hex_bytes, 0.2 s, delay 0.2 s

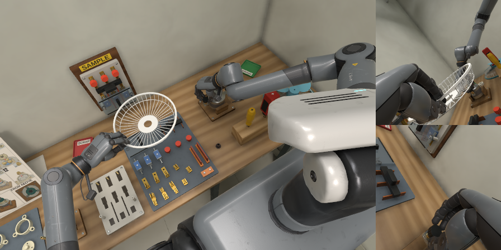R 3 823 600, 1 100 0, -83 1 56, 21, tips 15 26 124, 25 64 124, 6 63 124, -14 43 56. L -278 699 339, 43 73 53, -47 69 -56, 0, tips 17 -42 123, 24 -54 124, 6 -51 124, -14 -43 57. Base. Camera 928, -8 87 50, 100 9 0

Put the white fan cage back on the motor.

7A67F56597FB7FD6F364A80678380E8138968078008968068017F082F8546C588F800800800FE7800800800800800800800800800800800800800800800
